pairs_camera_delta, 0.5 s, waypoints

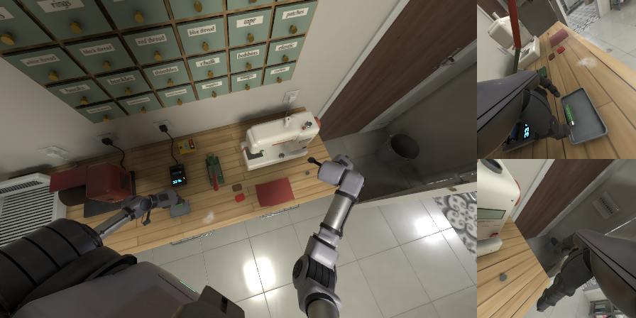R 417 43 782, 19 38 91, 76 -64 11, 96, tips 15 -12 123, 26 105 124, 5 106 125, -16 106 122, -40 102 103. L -324 230 907, 2 36 93, -92 38 -13, 38, tips 15 -10 124, 24 -83 126, 5 -43 74, -11 -40 66, -27 -37 59. Base. Camera 988, 0 -36 -93

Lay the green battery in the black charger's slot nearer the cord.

L: position x=+1 y=+15 z=+36 rotation rx=+0.0 ry=+0.4 rz=+1.0 grip=+1 thumb thumb_x=+0 thumb_y=+0 thumb_z=+0 index index_x=+0 index_y=+0 index_z=+0 middle middle_x=+0 middle_y=+0 middle_z=+0 ring ring_x=+0 ring_y=+0 ring_z=+0 little little_x=+0 little_y=+0 little_z=+0 | base forward=+0 left=+0 turn_left=+0.0
